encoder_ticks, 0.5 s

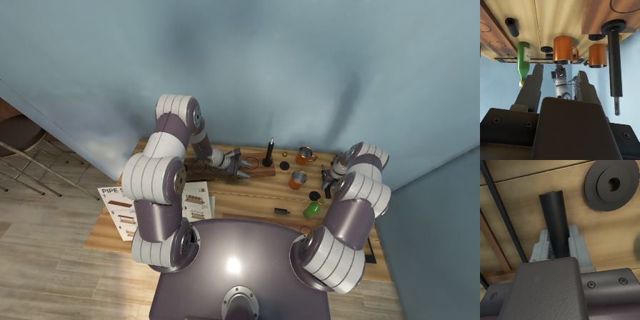R joints 29 75 18 56 -7 39 156, 445 -424 15, -15 0 -99, 1 100 0, 26. L joints -2 36 37 100 92 48 -1, 410 11 186, 10 -75 -66, 99 0 15, 46. Torso joints 809. Base. Camera 13 5 891, 54 5 -84, 9 -100 0
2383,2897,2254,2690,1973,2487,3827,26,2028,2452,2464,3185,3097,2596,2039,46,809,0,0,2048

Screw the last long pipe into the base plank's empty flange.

2395,2754,2264,2786,2035,2513,3676,13,1962,2396,2452,3193,3160,2544,2048,46,809,0,0,2048
